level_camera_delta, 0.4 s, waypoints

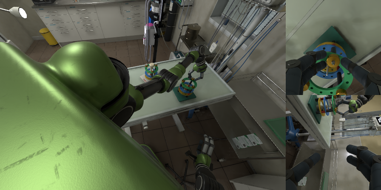R 339 615 103, 46 17 87, 8 -99 15, 49, tips 0 -34 145, 12 33 146, -12 33 146. L 422 644 592, -1 100 0, 85 1 -53, 26, tips 0 23 145, 12 -21 147, -12 -20 147. Base. Head 52 57. Camera 812, 0 84 55, 100 0 0

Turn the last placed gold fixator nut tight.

R500500500t500500500i500500500m500500500 L500500500501391500494t500497500i500504500m500503500 B500500500
